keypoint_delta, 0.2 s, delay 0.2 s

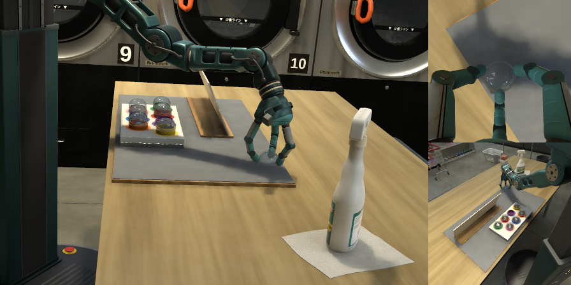R 181 516 1510, 0 100 0, -71 0 71, 48, tips 0 -33 152, 28 16 152, -27 16 152. Base. Camera 560, 2 31 95, 100 -8 0

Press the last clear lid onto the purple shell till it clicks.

R500491500490500512511499491t500507498i491495497m510494496 B500500500
